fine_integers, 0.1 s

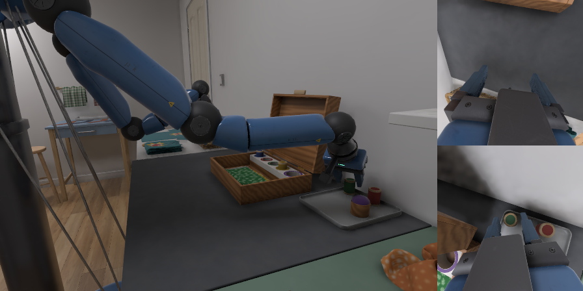R 745 -411 52, 59 22 -77, 34 -94 0, 45. L 581 130 105, 24 -5 -97, -95 17 -24, 94. Base. Camera 107 -834 332, 44 87 -24, 89 -46 -4
74482,-41096,5221,-28117,-4923,-10014,4495,58141,12994,10516,-19049,22811,-2865,9400,0,0,0

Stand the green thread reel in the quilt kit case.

74819,-41033,4764,-28131,-4911,-10029,4495,58133,12992,10517,-19050,22811,-2863,9400,1,3,-1
